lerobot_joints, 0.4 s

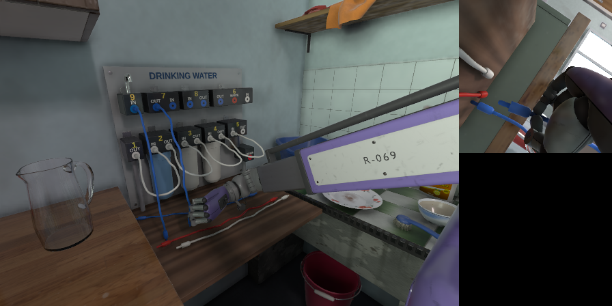R joints 6 63 146 80 -85 156, 656 154 98, 68 71 -19, -73 68 -7, 0, tips 17 40 103, 19 55 104, 7 31 72, -8 28 66, -17 30 57. Torso joints 708. Base. Camera 128 370 462, 77 -56 -31, -60 -80 -3
{"j1.pos": 6.3, "j2.pos": 62.6, "j3.pos": 145.5, "j4.pos": 79.8, "j5.pos": -85.2, "j6.pos": 156.4, "grip.pos": 0, "thumb_x.pos": 16.6, "thumb_y.pos": 40.0, "thumb_z.pos": 103.0, "index_x.pos": 19.3, "index_y.pos": 55.2, "index_z.pos": 103.7, "middle_x.pos": 6.9, "middle_y.pos": 31.5, "middle_z.pos": 72.2, "ring_x.pos": -8.0, "ring_y.pos": 28.1, "ring_z.pos": 65.9, "little_x.pos": -17.0, "little_y.pos": 30.3, "little_z.pos": 57.5, "t1.pos": 708.1, "forward.pos": 0.0, "left.pos": 0.0, "turn_left.pos": 0.0}

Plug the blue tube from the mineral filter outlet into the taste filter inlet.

{"j1.pos": 6.4, "j2.pos": 62.6, "j3.pos": 144.5, "j4.pos": 79.8, "j5.pos": -85.2, "j6.pos": 155.8, "grip.pos": 0, "thumb_x.pos": 21.5, "thumb_y.pos": 62.0, "thumb_z.pos": 85.3, "index_x.pos": 25.2, "index_y.pos": 33.4, "index_z.pos": 82.9, "middle_x.pos": 6.9, "middle_y.pos": 32.5, "middle_z.pos": 70.2, "ring_x.pos": -8.0, "ring_y.pos": 29.2, "ring_z.pos": 62.6, "little_x.pos": -16.7, "little_y.pos": 30.7, "little_z.pos": 57.5, "t1.pos": 708.1, "forward.pos": 0.0, "left.pos": 0.0, "turn_left.pos": 0.0}
